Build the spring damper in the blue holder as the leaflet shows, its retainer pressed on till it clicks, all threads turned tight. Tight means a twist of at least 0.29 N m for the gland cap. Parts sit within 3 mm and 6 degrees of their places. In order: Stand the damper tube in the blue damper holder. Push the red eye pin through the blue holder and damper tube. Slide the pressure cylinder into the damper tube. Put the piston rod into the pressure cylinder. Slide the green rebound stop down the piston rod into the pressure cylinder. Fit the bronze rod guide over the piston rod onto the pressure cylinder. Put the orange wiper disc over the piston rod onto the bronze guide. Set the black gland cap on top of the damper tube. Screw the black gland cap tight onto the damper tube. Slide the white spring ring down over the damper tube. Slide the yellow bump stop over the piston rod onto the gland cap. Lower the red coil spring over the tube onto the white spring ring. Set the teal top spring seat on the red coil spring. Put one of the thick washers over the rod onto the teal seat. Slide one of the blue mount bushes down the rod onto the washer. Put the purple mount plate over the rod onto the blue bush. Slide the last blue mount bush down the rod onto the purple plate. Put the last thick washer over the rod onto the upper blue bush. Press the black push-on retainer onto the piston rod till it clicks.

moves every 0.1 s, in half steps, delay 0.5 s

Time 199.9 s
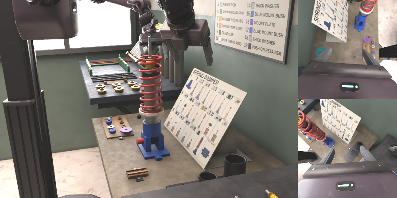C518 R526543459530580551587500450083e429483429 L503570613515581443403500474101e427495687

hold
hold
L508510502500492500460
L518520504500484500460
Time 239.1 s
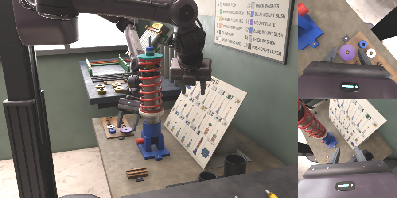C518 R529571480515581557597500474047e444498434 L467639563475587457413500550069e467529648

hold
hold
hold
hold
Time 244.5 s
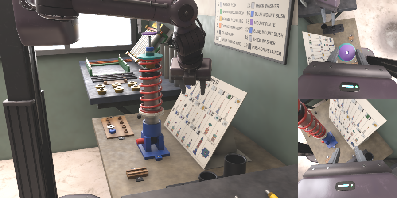C518 R529571480515581557597500474047e444499434 L496531524500587450400500500053e481478632

L496504502
hold
hold
L496498502500500500516
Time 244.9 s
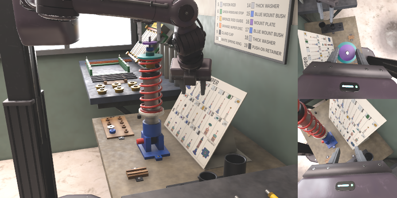C518 R529571480515581557597500474047e444499434 L496540524500587450400500500053e482482632

hold
hold
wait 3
L500492514
L499478530
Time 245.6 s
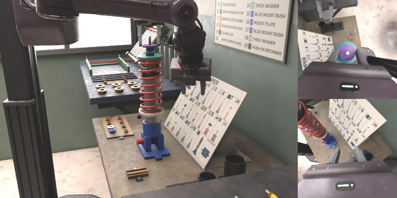C518 R529571480515581557597500474047e444499434 L496540524500587450400500500053e482483632

L495470552
L486470574
L474498575498500500500e472506571
L463544559496500500500e474528563
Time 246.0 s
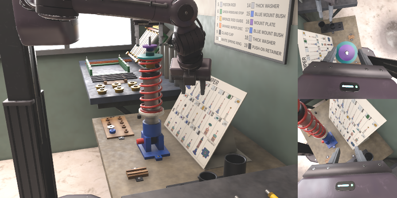C518 R529571480515581557597500474047e444499434 L496540524500587450400500500069e482483633

L455580543496500500474
L455590533496500500500
L453590531496500500500
L453588535
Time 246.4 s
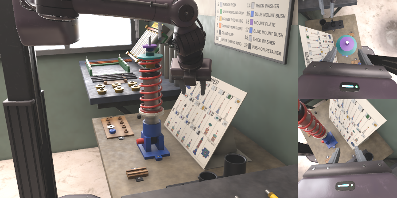C518 R529571480515581557597500474047e444499434 L494535536500586450400500500069e477482646

L451588537496500500500
L451588535
L453588535496500500500
L455588535496500500500e459540533
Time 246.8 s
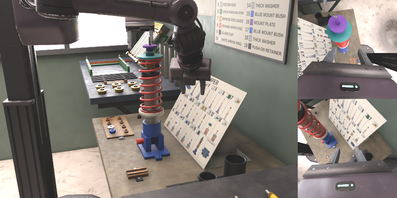C518 R529571480515581557597500474047e444498434 L485552546500585447400500500064e472493657

L453590535496500500500e457536531
L453588533496500500500
L453588535496500500500
L455588535496500500500
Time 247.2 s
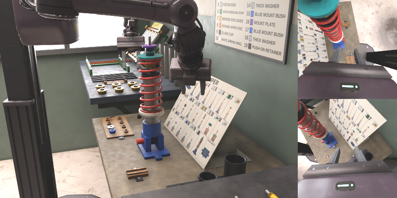C518 R529571480515581557597500474047e444498434 L475572553500584445400500500043e463505665

L455590533496500500500
L457592529496500500500
L463592521496500500500
L472590513496500498500
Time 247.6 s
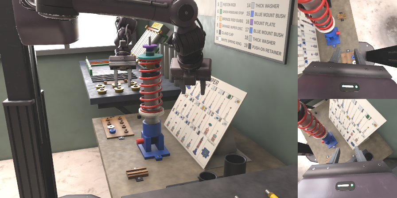C518 R529571480515581557597500474047e444498434 L465592560500582443400500500043e453513672

L480576506496500498500
L488556498e508528480
L496532496498500500500e512516484
L498512500
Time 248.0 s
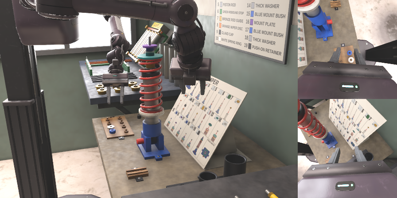C518 R529571480515581557597500474047e444498434 L456613567500580441400499500043e446521673

hold
hold
hold
hold
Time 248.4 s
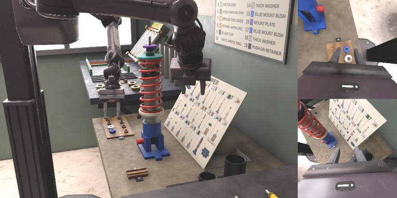C518 R529571480515581556597500474047e444499434 L452628567500579439400500500043e447528670

L500500500
hold
L498510496
L498522490
L500532486
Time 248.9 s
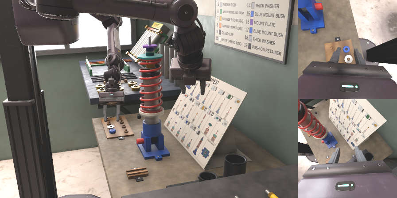C518 R529571480515581557597500474047e444499434 L452629567500579438400500500043e447528670

L500538484
L500534490
L498524494
L498512498
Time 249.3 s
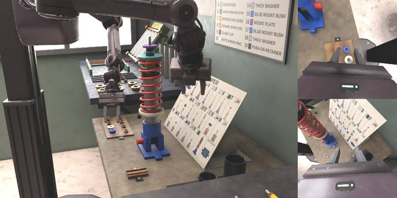C518 R529571480515581557597500474047e444499434 L452632566500579438400500500043e448530668

hold
hold
L498498504500500500472
hold
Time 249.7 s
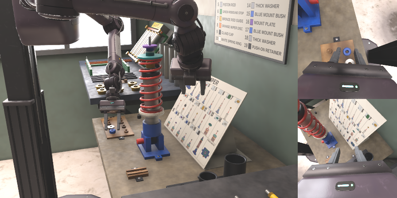C518 R529571480515581557597500474047e444499434 L453639563500579438400500500043e449535663

hold
L498500500
hold
hold
hold
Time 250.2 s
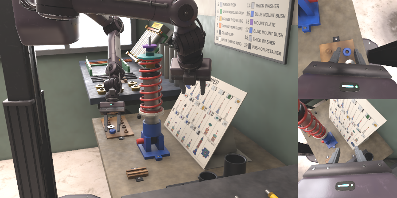C518 R529571480515581557597500474047e444499434 L453640563500579438400500500043e449535663

hold
hold
hold
L500502500
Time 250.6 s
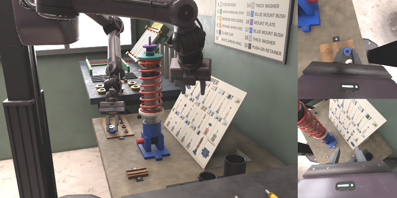C518 R529571480515581557597500474047e444499434 L453640563500579438400500500026e449535663

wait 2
L500478502
L500454500
L502432496500502500500
L506418492500504500500
L516408486500506500500
L523404479500506500500
L527400475500506500500
L529400475500506500500e532458495
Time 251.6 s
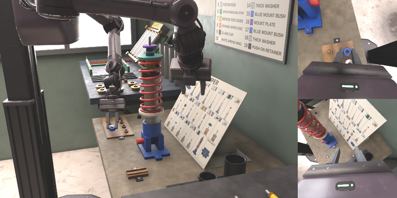C518 R529571480515581557597500474047e444499434 L453633563500579439400500500026e449531667

L527402477500506500500e534456491
L525402477500506500500e534458487
L525402475500506502500e536458485
L527400475500506500500
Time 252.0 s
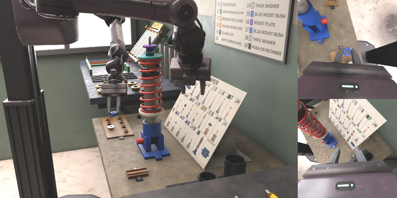C518 R529571480515581557597500474047e444499434 L457612559498579439400500504026e452522669

L527400477500506500500
L527402477500506500500
L525400477498506500500
L527400477498506500500
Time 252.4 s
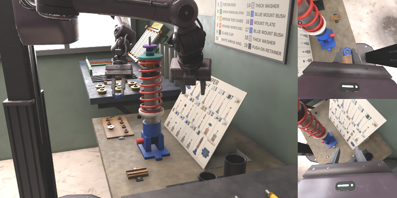C518 R529571480515581557597500474047e444499434 L463590553495579439400500509026e460512667

L527402477500506500500e529446473
L527400475500506500500
L527400475500506500500
L527404475500506500500
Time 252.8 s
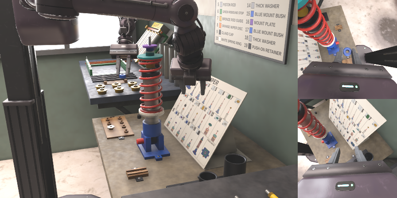C518 R529571480515581557597500474047e444499434 L470568548492579439401500513026e466502663

L537410467500508500500
L547424459500508500500
L557454449500506500500
L559484447498506500500
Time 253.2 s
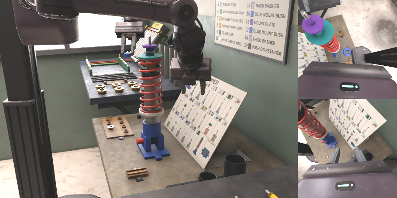C518 R529571480515581557597500474047e444498434 L476546542489579440402500518026e471490657

L547500457
L533506473500502498500
L514506490
L502500500
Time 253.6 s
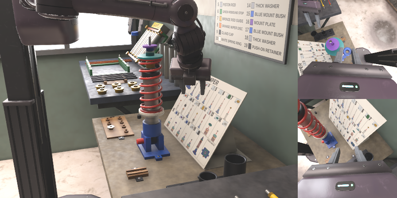C518 R529571480515581556597500474047e444498434 L486528533486579441403500523026e477481645

hold
hold
hold
L496508502498500500500
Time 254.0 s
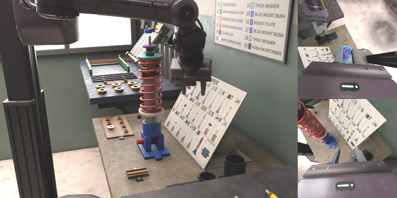C518 R529571480515581557597500474047e444498434 L496528524484579441403499526026e480480636

L494518504
L496526506
L498532506
L496538504
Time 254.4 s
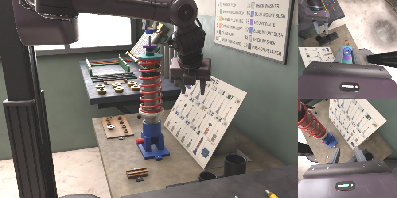C518 R529571480515581557597500474047e444498434 L496528525484579441403500526026e480480636

L498530502
L498518502
hold
hold
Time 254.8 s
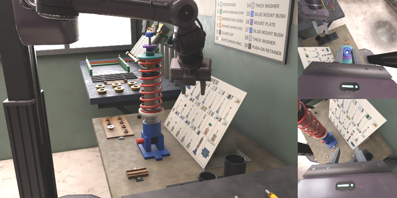C518 R529571480515581557597500474047e444498434 L496532525484579440403500526026e481483637

hold
hold
hold
L496498504
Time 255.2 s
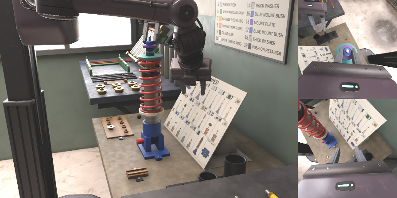C518 R529571480515581557597500474047e444498434 L496538525484579440403500526026e481486638

hold
hold
L496498502500500500517
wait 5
L500496506
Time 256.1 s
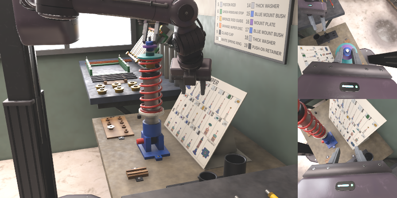C518 R529571480515581557597500474047e444498434 L496538525484579440403500526026e481486638

L504486520
L507474538
L505468560
L500474574
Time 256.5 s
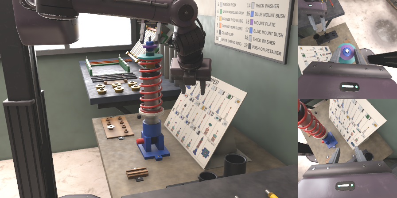C518 R529571480515581557597500474047e444498434 L495538525484579440403500526043e481486638

L480514570e473508555
L463556555500500500504e473524549
L455578543
L453582539
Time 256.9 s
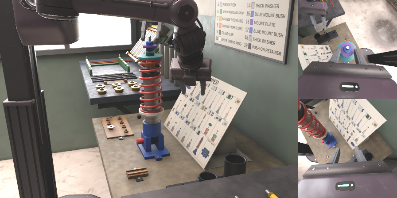C518 R529571480515581557597500474047e444498434 L497534530484579440403500526043e478484644

L453584539
L453584539
L453582541
L451582541
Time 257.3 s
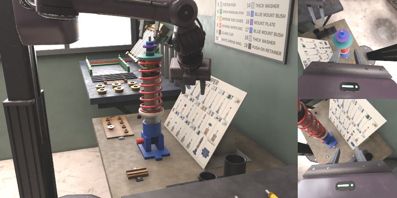C518 R529571480515581557597500474047e444499434 L492541544485579440403500526043e472488656

L453584539
L453584539
L453582539
L453582539e465524523
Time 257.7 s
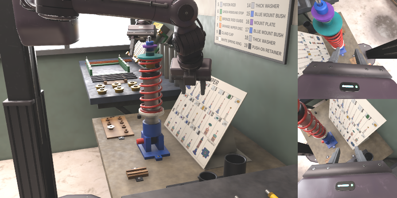C518 R529571480515581557597500474047e444499434 L482559552484579440403500526047e465497665

L453582539e470520517
L455582539
L453584539
L455584539
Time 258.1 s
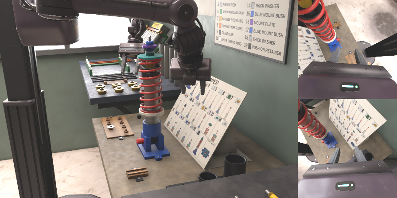C518 R529571480515581557597500474047e444499434 L472578561484579440403500526047e457506671

L457586535
L459586529
L465584521
L474580511
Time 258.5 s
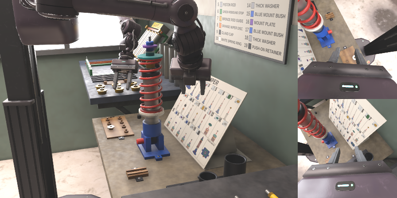C518 R529571480515581557597500474047e444498434 L462597569484579440403500526047e449511675

L482564504
L490542498
L496520498
hold
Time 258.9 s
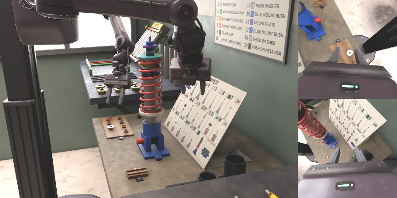C518 R529571480515581556597500474047e444498434 L453617576484579440403500526047e446518675

hold
hold
hold
hold
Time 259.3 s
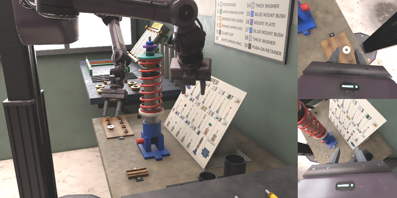C518 R529571480515581557597500474047e444498434 L450629576484579440403500526047e447524672

hold
L500500500
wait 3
L498518492
L496536484
L496538482
L496532486
L496520494
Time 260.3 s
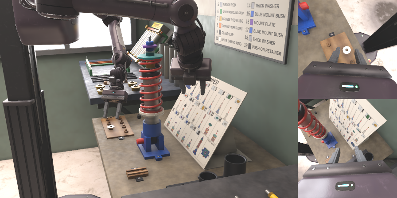C518 R529571480515581557597500474047e444498434 L450629576484579440403500525047e447524672

hold
hold
L498498502500500500472
hold
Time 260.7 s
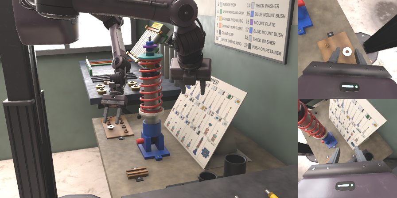C518 R529571480515581557597500474047e444498434 L450637573484579440403500526047e449530667

hold
hold
hold
hold
hold
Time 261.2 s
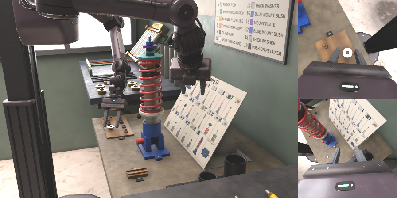C518 R529571480515581557597500474047e444498434 L450638572484579440403500526047e449530666

hold
hold
hold
L498476500e508484506
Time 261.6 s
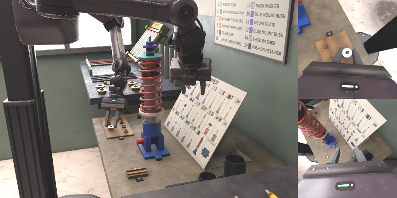C518 R529571480515581557597500474047e444498434 L450638572484579440403500526031e449530666

L500452500
L506432494
L510416488
L521406478
L527404471
L529404469
L529404467
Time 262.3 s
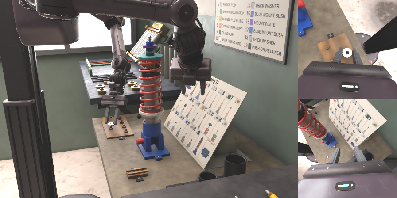C518 R529571480515581557597500474047e444499434 L450631572484579440403500525031e450525670

L529402467
L529402469
L529402469e534460483
L529404469
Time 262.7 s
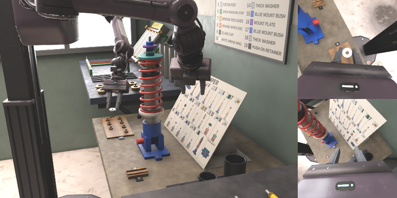C518 R529571480515581557597500474047e444499434 L455610567484579440403500525031e452517672

L529404467
L529402467
L529402469
L529402469
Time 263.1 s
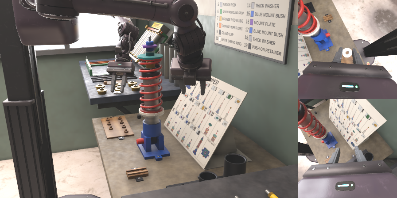C518 R529571480515581557597500474047e444498434 L462589559484579440403500525031e458509670

L529404469
L529404469e527450467
L531402469
L533404467
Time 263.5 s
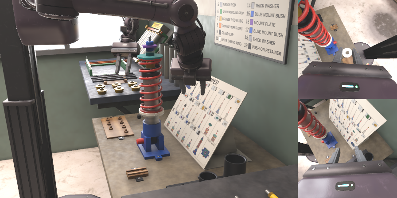C518 R529571480515581557597500474047e444498434 L469567552484579441403500526031e465500665

L539414459
L547428449
L553456441
L555484439
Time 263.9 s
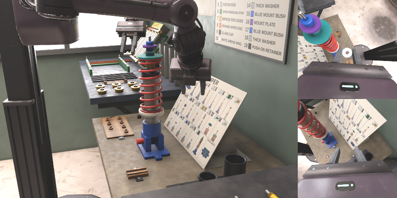C518 R529571480515581557597500474047e444499434 L476545545484579441403500526031e471490658

L545502453
L531508471
L514506488
hold
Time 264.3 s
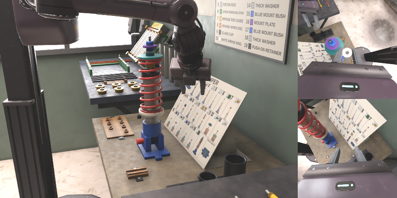C518 R529571480515581556597500474047e444499434 L486528534484579441403500526031e477481645

hold
hold
hold
L498508500
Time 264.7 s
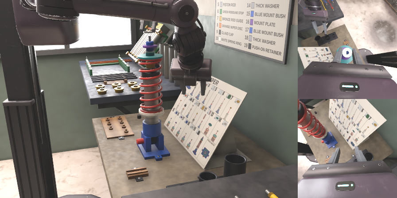C518 R529571480515581557597500474047e444499434 L495528524484579441403500526031e480480637

L498516502
L498518504
L496518504
L496520502
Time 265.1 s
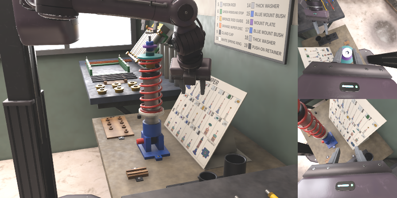C518 R529571480515581557597500474047e444499434 L495528524484579440403500526031e480480637

L498518502
L498510502
hold
hold
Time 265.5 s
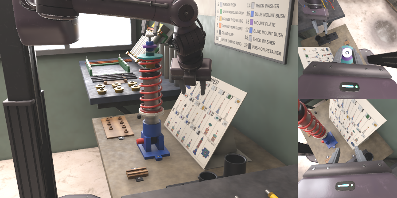C518 R529571480515581557597500474047e444499434 L496532524484579440403500526031e481482637

L496500504502500500516
hold
hold
hold
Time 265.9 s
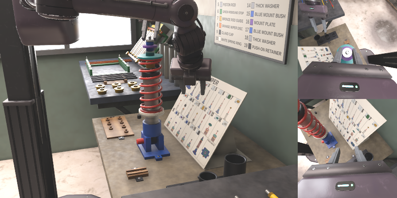C518 R529571480515581557597500474047e444499434 L496535524484579440403500526031e481484637

L498498502
hold
L500490510
L503478526
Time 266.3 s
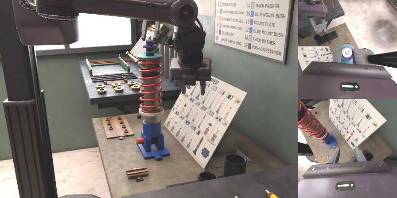C518 R529571480515581557597500474047e444499434 L495535524484579441403500526042e481483637

L507468548500498500500
L510464572504494502500
L504490582510482506500
L492534578520466512500
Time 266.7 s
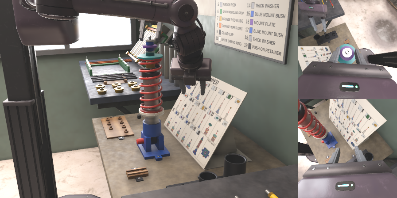C518 R529571480515581557597500474047e444499434 L496535525484579441403500526047e481483637

L482566572524458515488
L478576566526454513500e487518530
L479580562524450513500e487516524
L479580562522450511500
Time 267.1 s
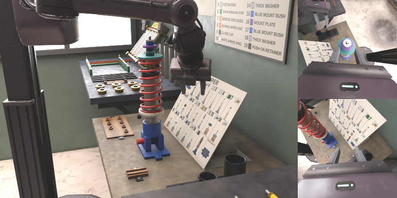C518 R529571480515581557597500474047e444499434 L498530539487581443402497519047e476481647

L476580565522450507500
L476580565520448504500
L478580564518448502500
L478580564518448502500
